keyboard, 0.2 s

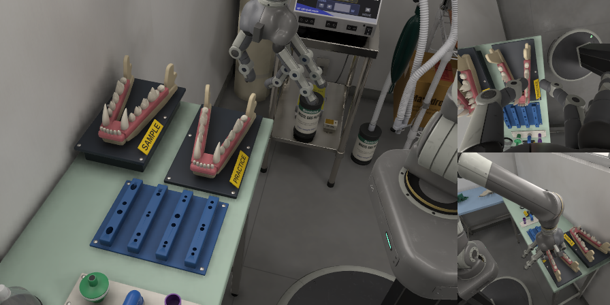R 95 557 813, -3 100 4, 90 4 -43, 22, tips 0 -23 176, 30 124 157, 0 21 178, -30 125 157. Base. Camera 746, 3 70 72, 100 -5 0

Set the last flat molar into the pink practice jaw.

> d9 r2 s5 i2 j2
